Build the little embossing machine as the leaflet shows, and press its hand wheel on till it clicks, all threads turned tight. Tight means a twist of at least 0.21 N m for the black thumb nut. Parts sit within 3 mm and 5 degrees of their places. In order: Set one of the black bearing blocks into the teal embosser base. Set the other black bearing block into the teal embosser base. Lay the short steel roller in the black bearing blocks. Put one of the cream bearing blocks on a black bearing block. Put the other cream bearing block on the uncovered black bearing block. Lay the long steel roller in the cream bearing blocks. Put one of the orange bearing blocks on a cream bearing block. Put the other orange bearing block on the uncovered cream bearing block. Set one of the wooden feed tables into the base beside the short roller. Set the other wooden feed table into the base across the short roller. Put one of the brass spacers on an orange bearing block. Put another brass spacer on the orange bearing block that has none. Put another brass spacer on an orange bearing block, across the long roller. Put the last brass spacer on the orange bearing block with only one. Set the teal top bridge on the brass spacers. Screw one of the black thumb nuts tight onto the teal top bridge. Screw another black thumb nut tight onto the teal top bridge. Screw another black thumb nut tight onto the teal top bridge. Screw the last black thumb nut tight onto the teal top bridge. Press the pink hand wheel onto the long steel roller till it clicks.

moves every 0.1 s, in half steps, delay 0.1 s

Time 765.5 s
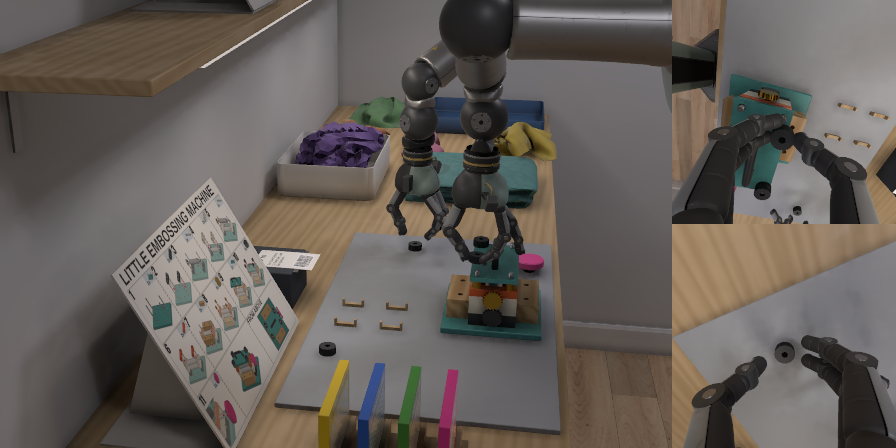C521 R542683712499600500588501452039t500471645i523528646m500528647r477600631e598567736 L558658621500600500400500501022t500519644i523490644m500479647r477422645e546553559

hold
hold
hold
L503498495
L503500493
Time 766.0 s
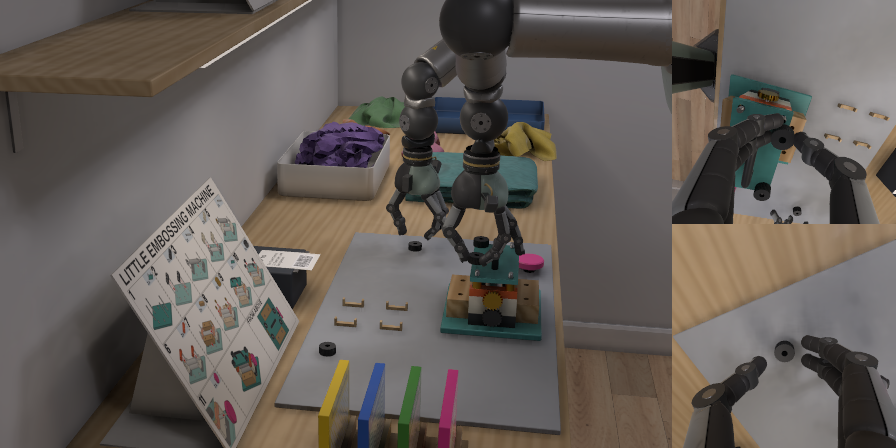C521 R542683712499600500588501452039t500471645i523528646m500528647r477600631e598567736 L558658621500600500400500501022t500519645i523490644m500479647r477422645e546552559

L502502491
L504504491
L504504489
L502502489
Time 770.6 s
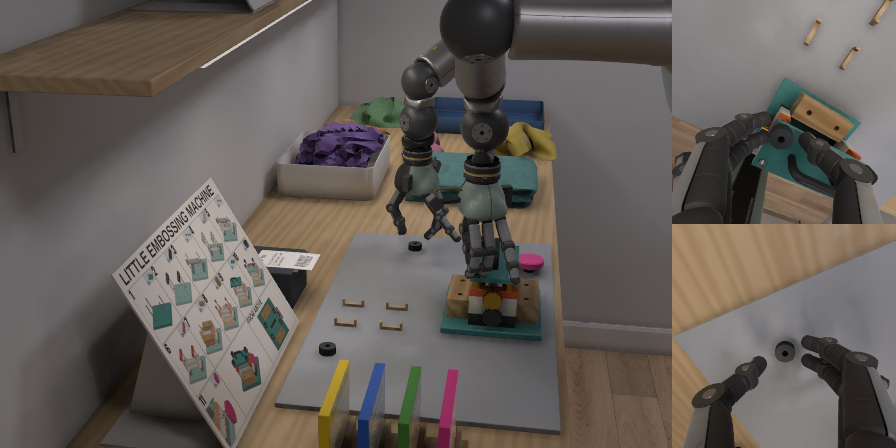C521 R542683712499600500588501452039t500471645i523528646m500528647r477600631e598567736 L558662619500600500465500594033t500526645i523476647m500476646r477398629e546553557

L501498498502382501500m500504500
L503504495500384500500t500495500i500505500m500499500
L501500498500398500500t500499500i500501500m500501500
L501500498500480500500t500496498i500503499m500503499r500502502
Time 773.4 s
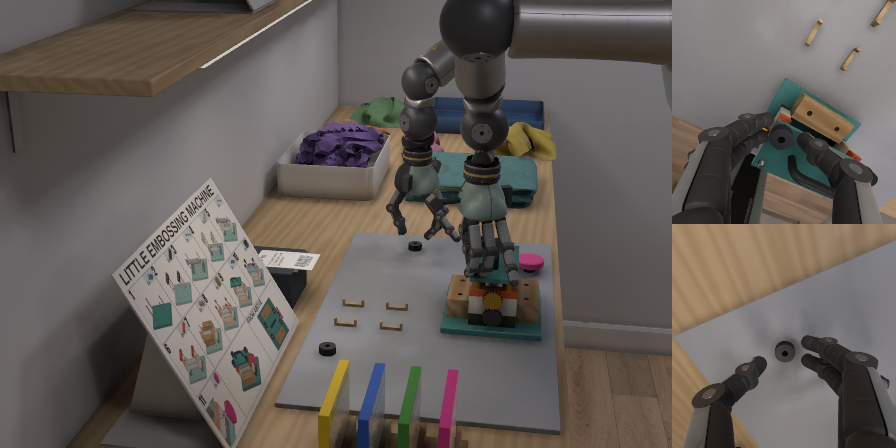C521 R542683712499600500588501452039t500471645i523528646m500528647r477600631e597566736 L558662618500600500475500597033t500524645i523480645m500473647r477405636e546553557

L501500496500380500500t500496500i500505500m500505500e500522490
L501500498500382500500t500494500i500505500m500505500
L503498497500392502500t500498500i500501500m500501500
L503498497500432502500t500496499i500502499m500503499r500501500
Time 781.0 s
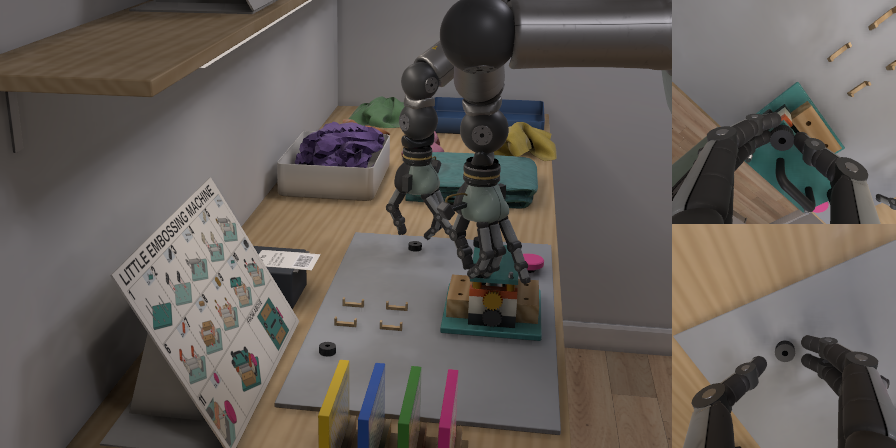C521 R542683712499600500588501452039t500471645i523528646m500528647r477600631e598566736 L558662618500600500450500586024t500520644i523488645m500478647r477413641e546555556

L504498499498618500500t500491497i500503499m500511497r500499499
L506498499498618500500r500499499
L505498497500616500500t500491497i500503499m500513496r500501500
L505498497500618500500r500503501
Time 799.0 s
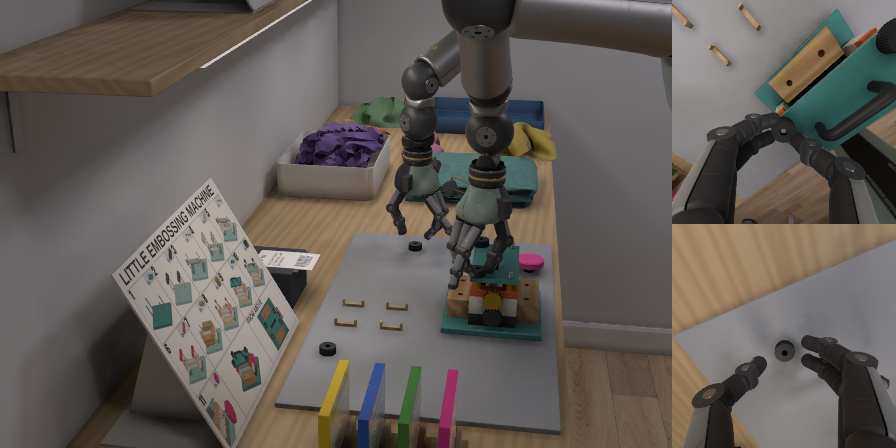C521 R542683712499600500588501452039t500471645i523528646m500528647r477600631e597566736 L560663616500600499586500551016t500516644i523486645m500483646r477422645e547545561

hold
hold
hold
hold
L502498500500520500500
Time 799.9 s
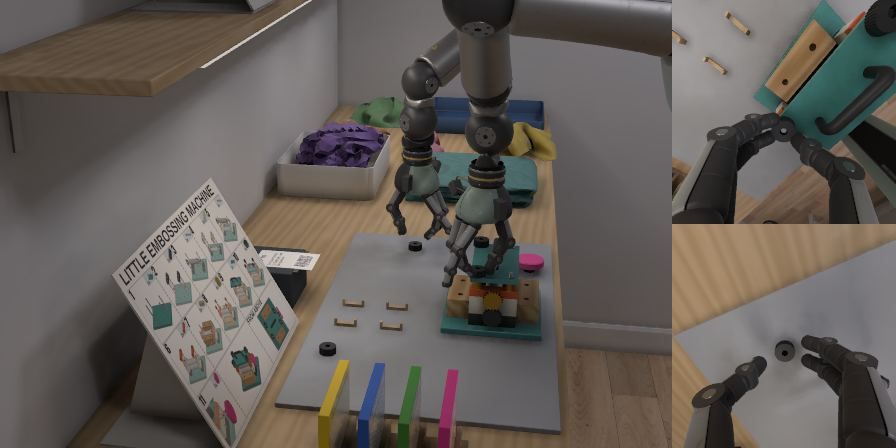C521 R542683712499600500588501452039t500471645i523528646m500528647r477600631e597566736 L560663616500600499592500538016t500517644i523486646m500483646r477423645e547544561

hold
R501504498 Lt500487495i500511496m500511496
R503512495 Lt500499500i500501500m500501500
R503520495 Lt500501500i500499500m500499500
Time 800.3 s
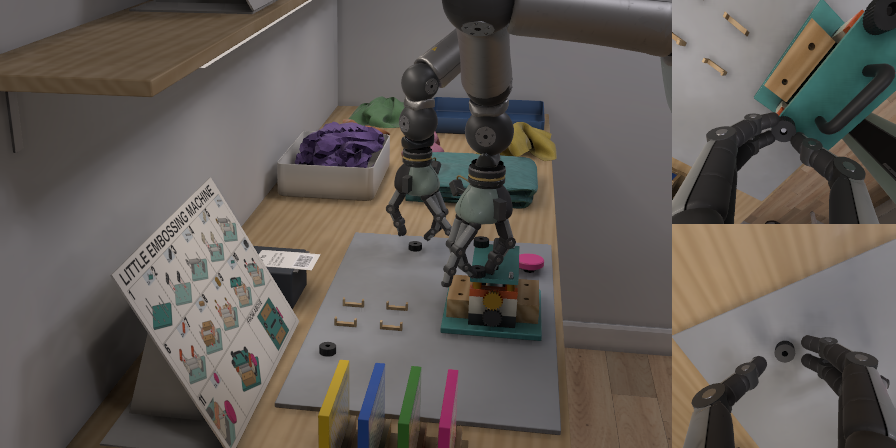C521 R542684712499600500588501452039t500471645i523528646m500528647r477600631e597566735 L560663616500600499593500538016t500517644i523485646m500483646r477423645e547544561

R501522498
R502518500 Lt500500499m500500499
R502512500 Lt500501500i500499500m500500499r500498499
R502504500 L502492500t500505500i500495500m500496500r500497499
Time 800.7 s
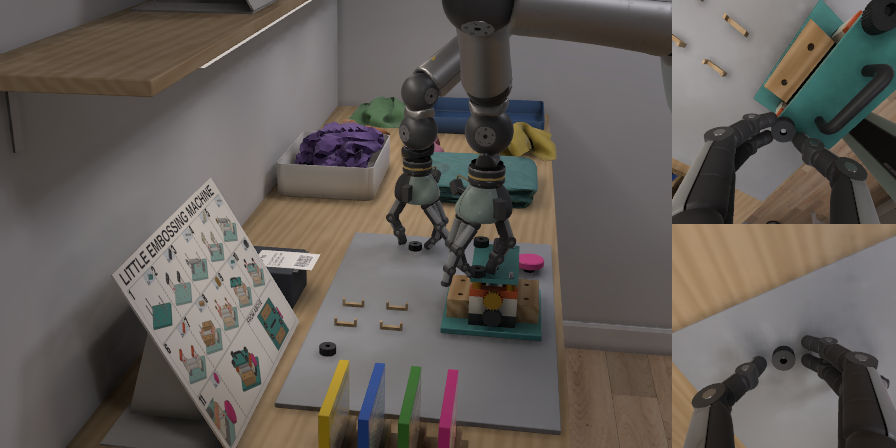C521 R542689711500600500588500452039t500471645i523528646m500528647r477600631e596569734 L560663616500600499593500537021t500519644i523484646m500480647r477423645e547544561

L502486500t500508500i500491500m500494500r500486493
L501484498t500507501m500494500r500483491
L503484497t500504501i500496501m500498500r500484490
L503490497r500489492
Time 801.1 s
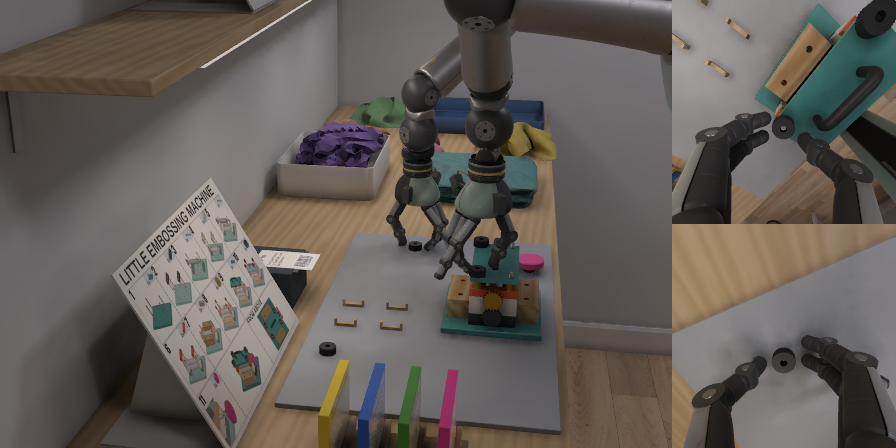C521 R542689712499600500588501452039t500471645i523528646m500528647r477600631e596570734 L560660616500600499593500537033t500525644i523476646m500474646r477408638e547543561

hold
Lm500501500
Lr500496497
Lr500496496
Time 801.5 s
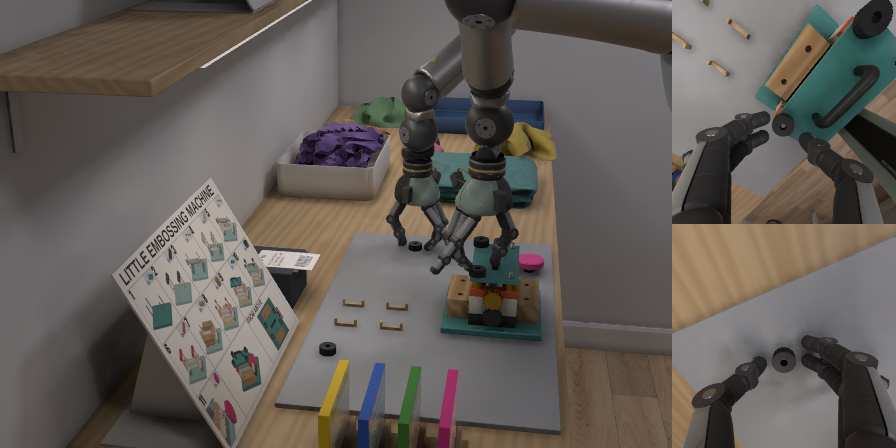C521 R542689712499600500588501452039t500471645i523528646m500528647r477600631e596570734 L560659616500600499593500537033t500526645i523476647m500475646r477402633e548542560

R501498498
R501500498 Lr500497497
hold
R501500498t500502500i500499500m500498500r500502498
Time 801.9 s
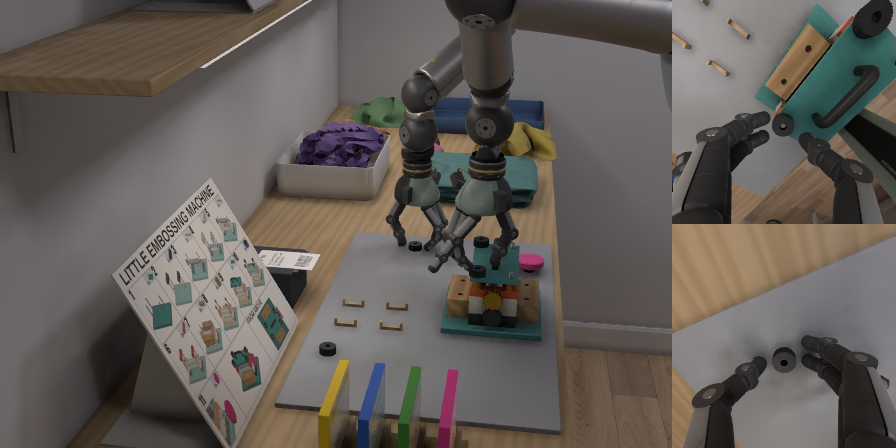C521 R542689712499600500588501452039t500471645i523528646m500528647r477600631e596570734 L560659616500600499593500537033t500526645i523476647m500475646r477398630e548542560

Rt500506500i500495500m500495500
Rt500509500i500492500m500491500
Rt500506500i500490500m500489500
Rt500506500i500496500m500495500
R504500499t500501500i500496500m500499500
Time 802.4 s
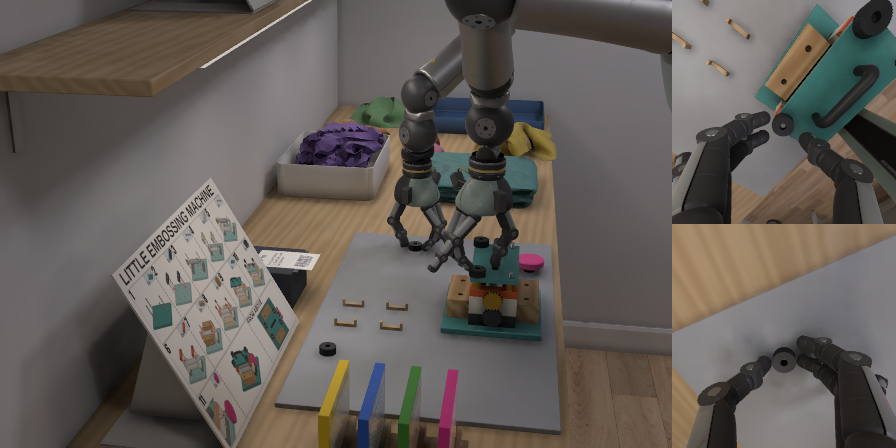C521 R542689711499600500588501452026t500477645i523522646m500521647r477599632e596570734 L560659616500600499593500537033t500526645i523476647m500475646r477398629e548542561

Rt500503499i500499500m500498499
Rt500507497i500496499m500494498r500501499
Rt500512496i500494498m500490497r500498502
Rt500512496i500493498m500489497r500495504
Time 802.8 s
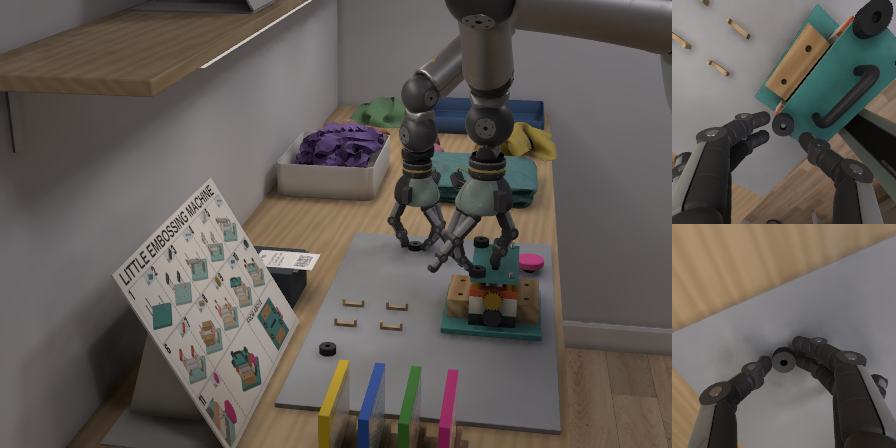C521 R542689711499600500588501452025t500478645i523519646m500520647r477599632e596570734 L560659616500600499593500537033t500526645i523476647m500475646r477398629e548542561

Rr500494505
Rm500488497r500494505
Ri500498499r500495504
hold
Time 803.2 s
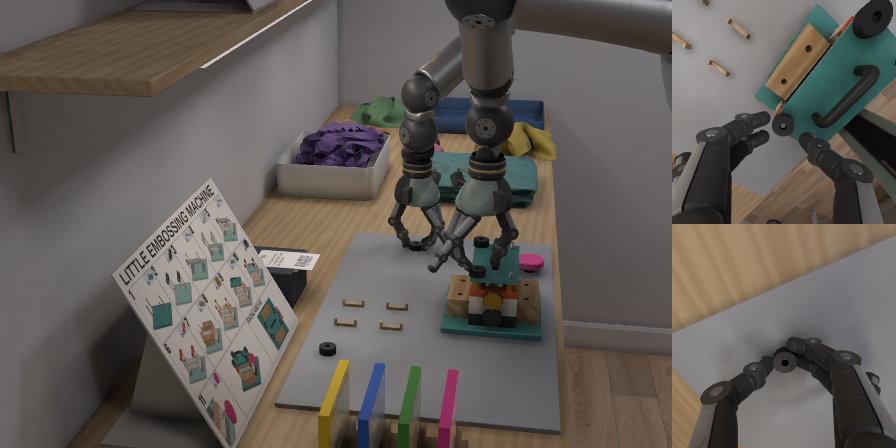C521 R542689711499600500588501452022t500480644i523512644m500520647r477593637e596570734 L560659616500600499593500537033t500526645i523476647m500475646r477398629e548542561

hold
R502488500 L491492496500496500500t500503500i500497500m500497500
R501474498500498500500 L477484491500490500500i500496500
R501468498500494500500t500510497m500485495r500500499 L456482486500488500500t500503500m500497500
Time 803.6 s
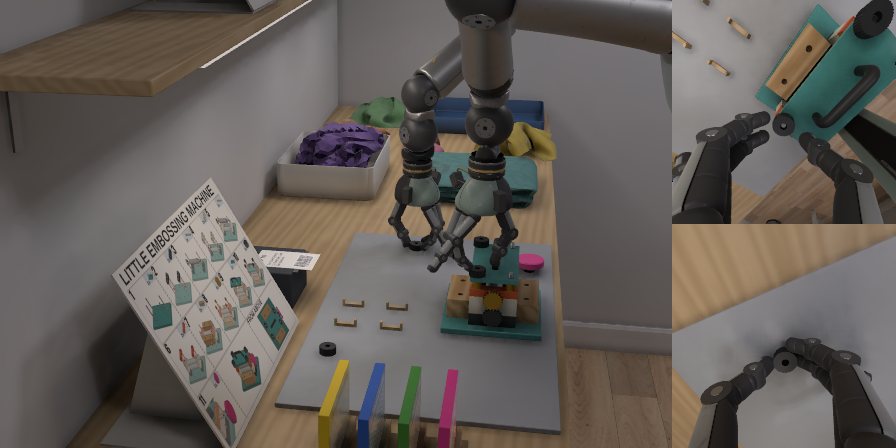C521 R542689712500600500588500452022t500481644i523511644m500521647r477589640e596569734 L559659616500600499593500538034t500527645i523475647m500475646r477398629e548542560

R503468497500486500500 L440486479500486500500
R504452493500472500500 L442492481500472502500
R507430488500456500500 L451496485500454502500
R517412475500442500500 L444496482500440502500
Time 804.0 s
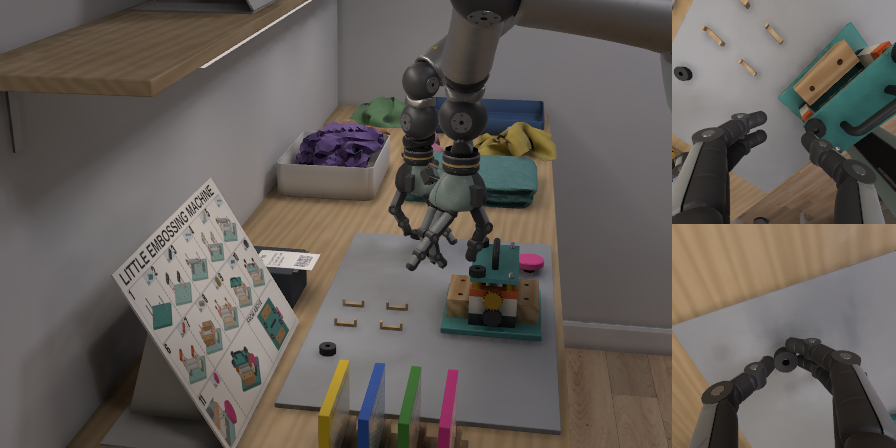C521 R542681711499600500593500462022t500481644i523511644m500521647r477585643e598564736 L548656613500600499586500550039t500529645i523472647m500472647r477397629e548540554

R526410463502434500500 L431496477502430501500
R534422453502434500500e502442500 L416496475502428501500e500512484
R537444448500440498500e499454494 L407500471500430500500
R535460447500438498500 L405504473500430502500
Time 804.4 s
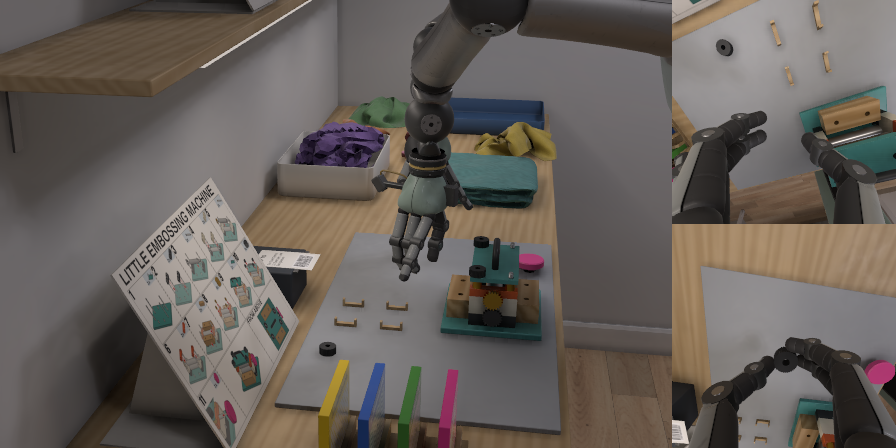C521 R547663704499600501600501508022t500481644i523511644m500521647r477584643e600551739 L533656608500600500552500585039t500529645i523472647m500472647r477397629e548543549

R535472449500434498500 L412510476500428502500
R540478441500430498500 L427514478500430502500
R547482431500426500500 L442520483500434502500
R553488422500426500500 L449526485500442502500
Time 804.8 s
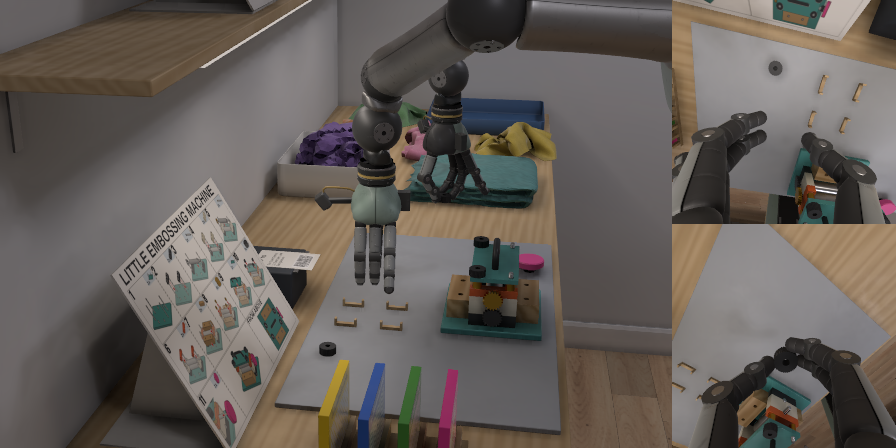C521 R554656692500600500583500555022t500481644i523511644m500521647r477584643e599544737 L513658603501600500500500600039t500529645i523472647m500472647r477397629e547548549

R558494416500428498500e468484462 L453534484500450502500
R558498414500428498500e462486453 L456548488500452502500
R553498422500426498500e465492455 L458562489500450502500
R547500429500424500500e467494456 L470568493500452502500
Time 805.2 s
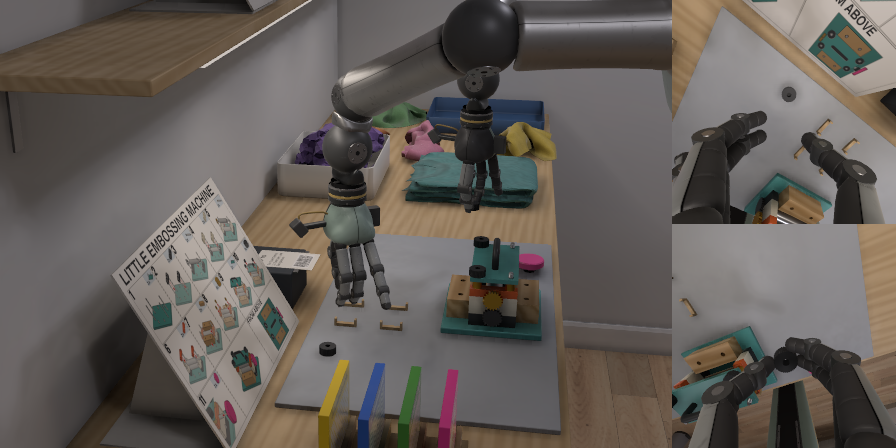C521 R566655674500600500541500591022t500481644i523511644m500521647r477584643e593541729 L502666600500600500460500592040t500529645i523472647m500472647r477397629e546557553

R542502441498428500500e471496457 L484562493500458502500
R535502449498442499500 L495546497500468502500
R531502456500458498500 L500530500500478502500
R534504453500474500500 L502520501500486502500
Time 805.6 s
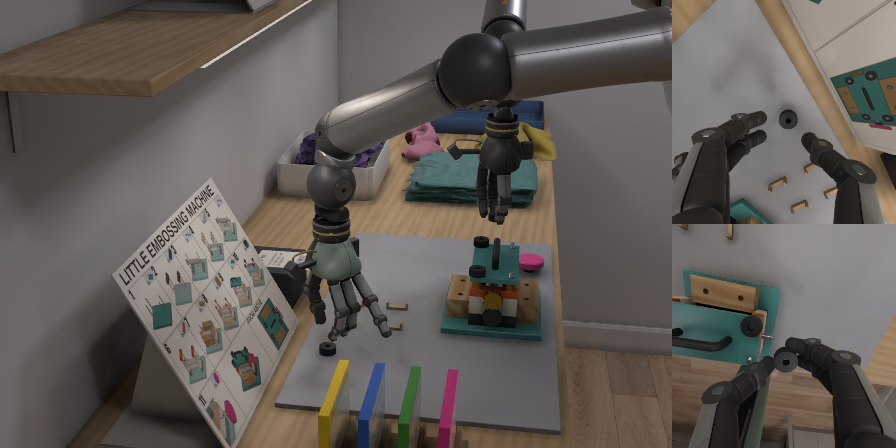C521 R575655661500600500490500600022t500481644i523511644m500521647r477584643e587540720 L497679598500600500433500575040t500529645i523472647m500472647r477397629e547569558

R534506453500488500500 L502512500500492502500
R530508460500492500500
R519508475500494500500
R511508487498494500500
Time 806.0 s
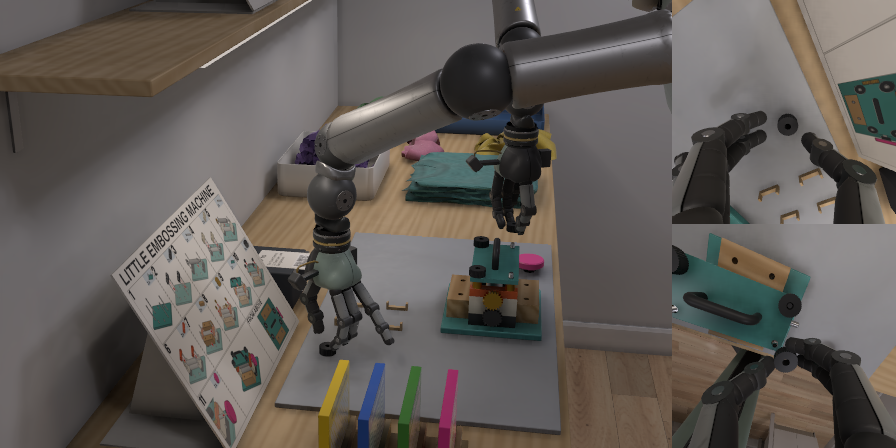C521 R581657651500600500476500597022t500481644i523511644m500521647r477584643e581541711 L497683598500600500428500569040t500529645i523472647m500472647r477397629e547572559

R505506495
R504504499500498500500
Rt500508497i500499500m500484494
hold
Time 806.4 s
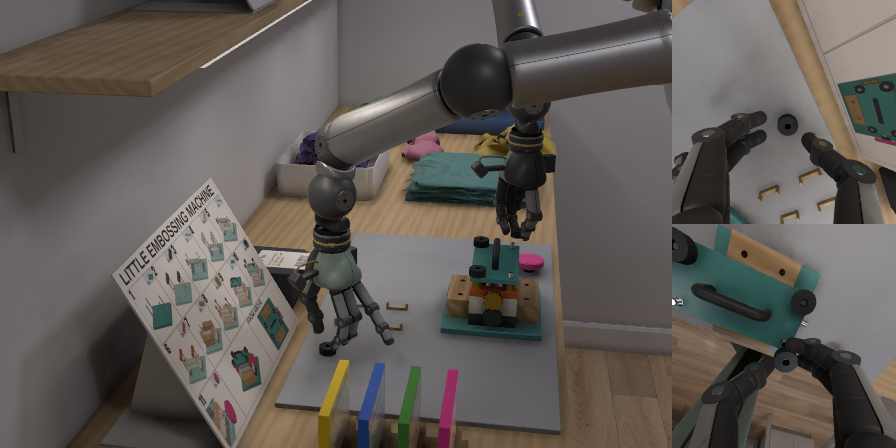C521 R583658649500600500473500596022t500481644i523511644m500521647r477584643e580543709 L497683598500600500428500570040t500529645i523472647m500472647r477397629e547572559

hold
hold
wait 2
R502500501 L504498501
R503500503
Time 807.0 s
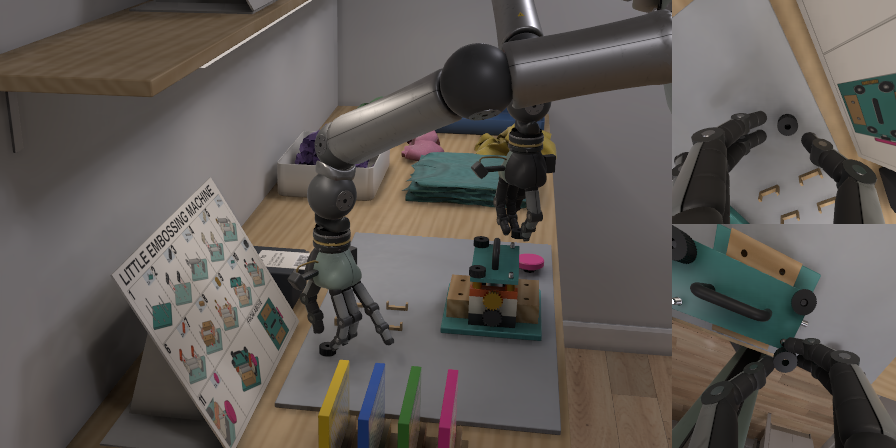C521 R583659649500600500473500596022t500481644i523510644m500521647r477584643e580543709 L497683598500600500428500570040t500529645i523472647m500472647r477397629e547572559

hold
hold
hold
R500500498
R497502497
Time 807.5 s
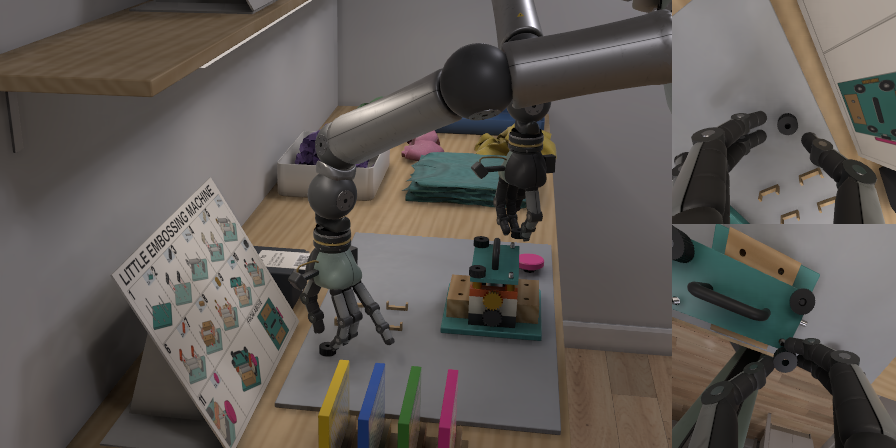C521 R583659649500600500473500596022t500481644i523510644m500521647r477584643e580543709 L497683598500600500428500570040t500529645i523472647m500472647r477397629e547572559

R495502497
R493502497
R493504497
R495506497
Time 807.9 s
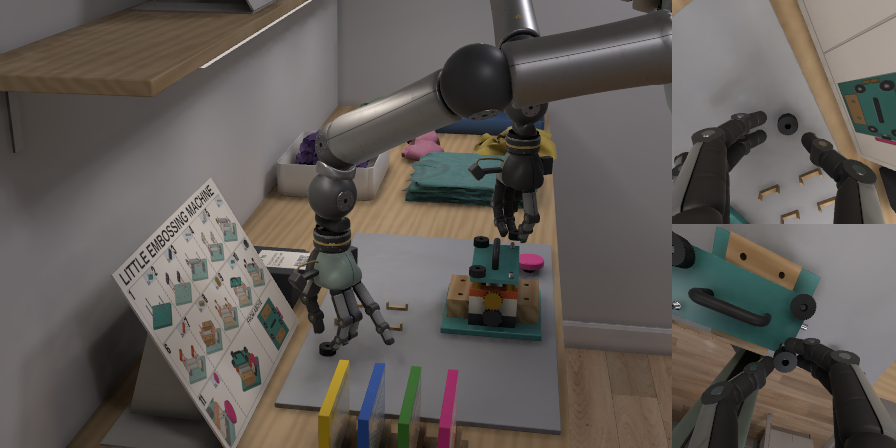C521 R581659649500600500473500596022t500481644i523510644m500521647r477584643e580544709 L497683598500600500428500570040t500529645i523472647m500472647r477397629e547572559

R495506497
R498508499
R502508500
R504508499
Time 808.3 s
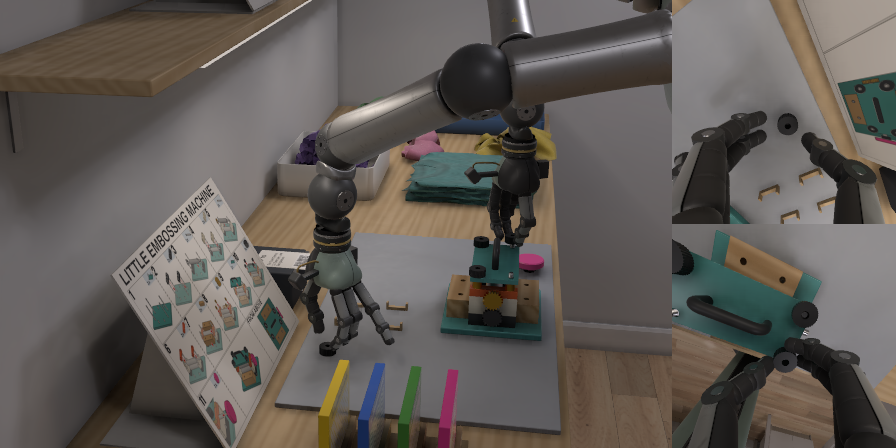C521 R580661648500600500473500596022t500481644i523510644m500521647r477584643e580545708 L497683598500600500428500570040t500529645i523472647m500472647r477397629e547572559

hold
hold
R502500501
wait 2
R502500500500550500500
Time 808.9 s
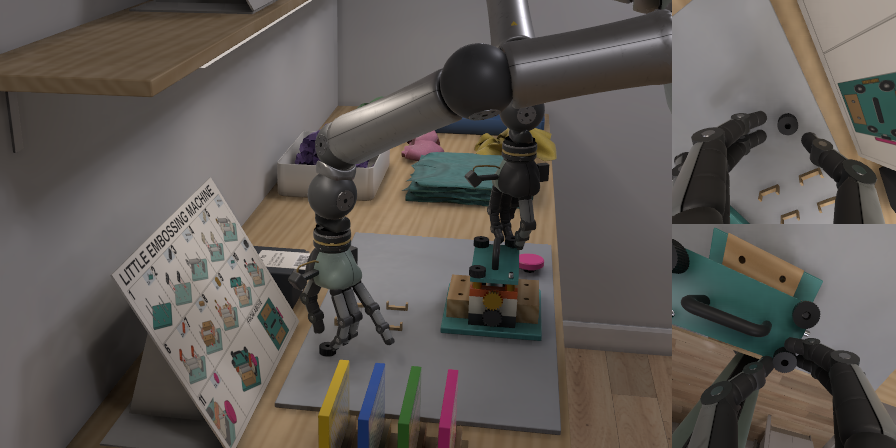C521 R580662648500600500473500596022t500480645i523510644m500520646r477584643e579546708 L497683598500600500428500570040t500529645i523472647m500472647r477397629e547572559

R501500498500598502500e500516508
R501500498500616502500
R500500498500618500500
R500500500500620500500
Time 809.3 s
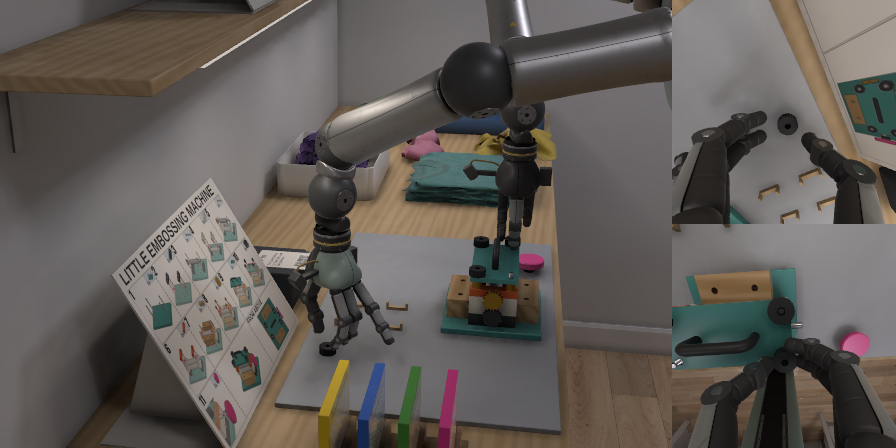C521 R580662648500600500530500595022t500480645i523510644m500520646r477584643e579549709 L497683598500600500428500570040t500529645i523472647m500472647r477397629e547571560

R500500500500616502500e504522507
R500500500500616502500
R500498500500620500500
R500500502500620500500
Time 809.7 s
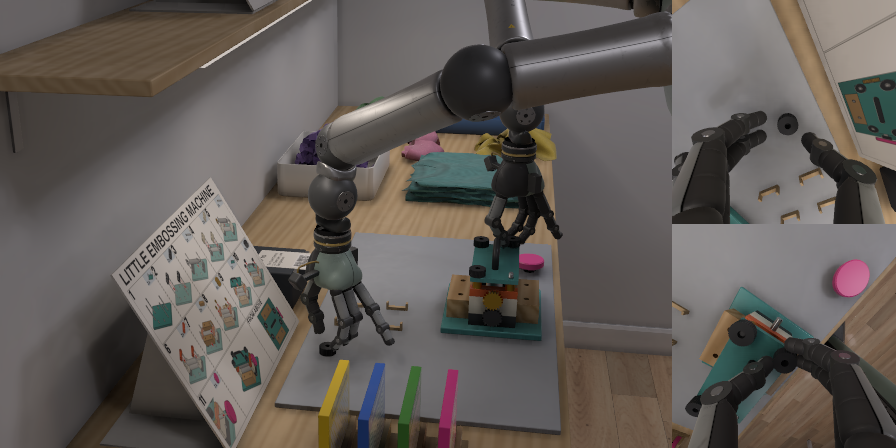C521 R579662648500600500593500537022t500480645i523510644m500520646r477584643e580554712 L497683598500600500428500570040t500529645i523472647m500472647r477397629e547572559

R500500502500618500500e504518507
R500500502500618500500
R500500502500620502500t500507498m500489496r500504498
R503500503502618501500t500502499m500496499r500501499e504518507
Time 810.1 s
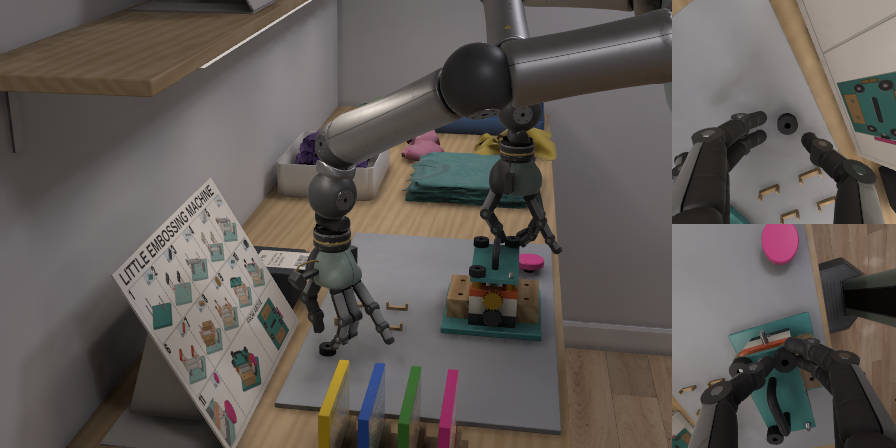C521 R579662648500600500586499450022t500480645i523510644m500520646r477584643e581558714 L497683598500600500428500570040t500529645i523472647m500472647r477397629e547571559

R503498503500610500500t500499500m500499500r500499500e500490500
R502498501500570500500i500501500m500501500r500499501
R502498501500524500500t500499500i500502500r500497502
Rt500499500m500501500
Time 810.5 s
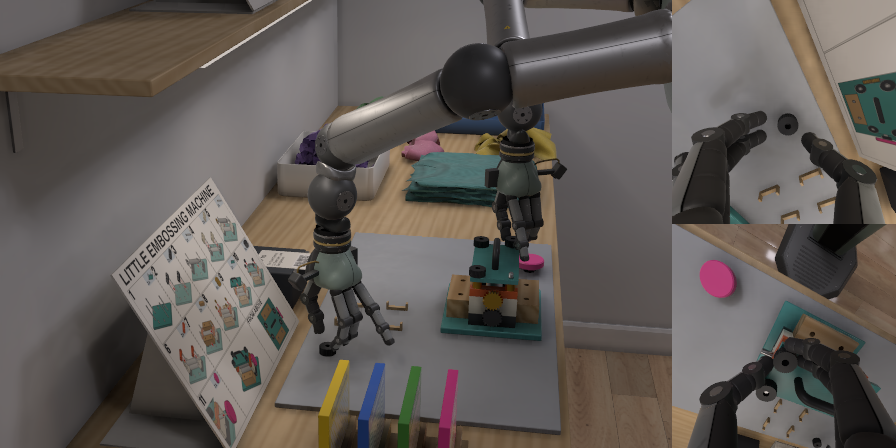C521 R579662649500600500530500405025t500479645i523510644m500522647r477584643e582559715 L497683598500600500428500570040t500529645i523472647m500472647r477397629e547572559

Rt500496500i500506501m500502500r500503499
Ri500506501m500503500r500505497
Rm500503500
R502500500500492500500i500505501m500501500r500506496
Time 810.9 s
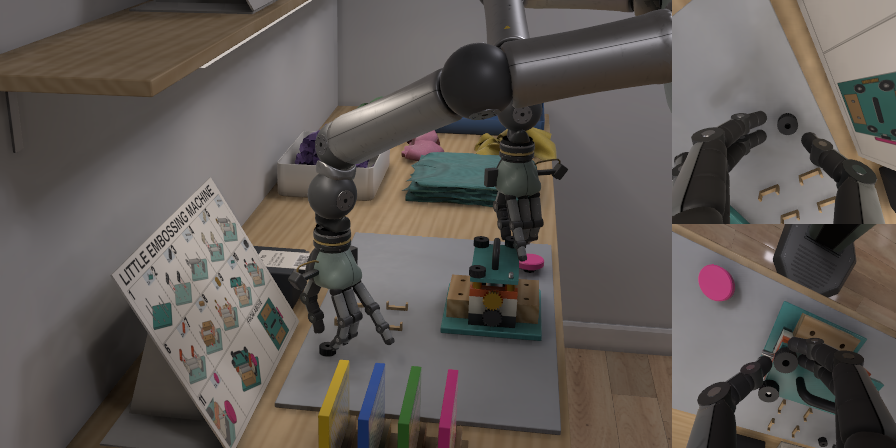C521 R579662649500600500528500404029t500477645i523513644m500524647r477585643e582559715 L497683598500600500428500570040t500529645i523472647m500472647r477397629e547572559

R501500498500450500500t500499500i500506501r500510493
R503498497500406500500i500506502m500499500r500508494e493480487
R504498499500386500500r500511491
R501498498500382500500i500503501r500508493
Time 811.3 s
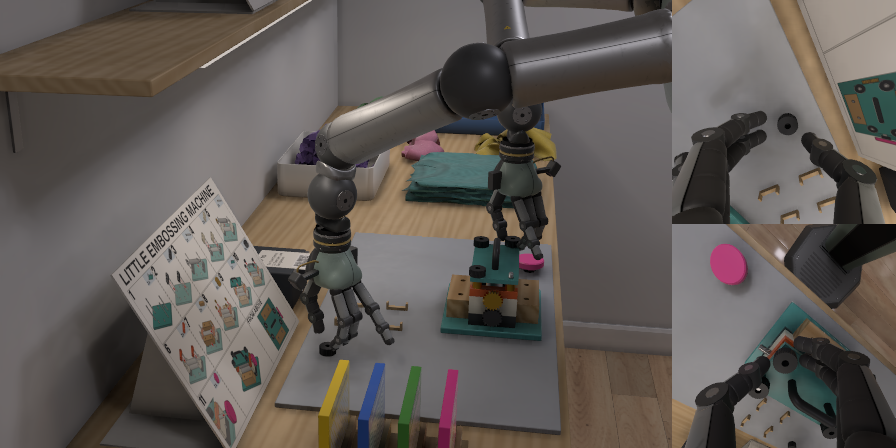C521 R579662649500600500560500420033t500475645i523521645m500525647r477593637e581557714 L497683598500600500428500570040t500529645i523472647m500472647r477397629e547571559

R501500498500382500500r500507494e495480487
R503498497498380500500
R504498499500382500500i500501500r500502498e495474489
R504498499500382500500
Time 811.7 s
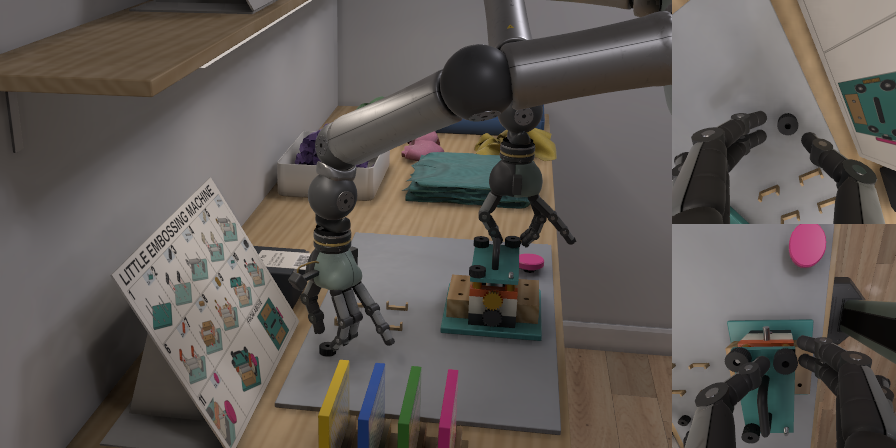C521 R579663648500600500600500497032t500475645i523523646m500525647r477601630e580552711 L497683598500600500428500570040t500529645i523472647m500472647r477397629e547572559

R504500499500384498500r500501499
R506500501500380498500t500501500i500498500m500498500
R503498497498382500500t500504500i500495500m500494500e498474484
R504498499500380500500
